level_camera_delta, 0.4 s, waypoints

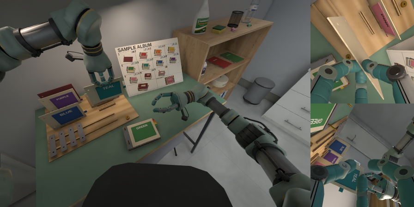R 4 416 366, -93 3 -37, 2 -99 -13, 22, tips 0 -19 147, 16 9 147, -16 10 147. L -220 320 427, -12 98 17, -49 -21 84, 0, tips 0 7 147, 6 -5 145, -5 -5 146. Base. Camera 559, 0 73 69, 100 0 0

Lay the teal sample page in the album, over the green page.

R493490500513497509499t500500500i501500500m500500500 L600527400452514474508t500482490i483511487m518512486 B500500500
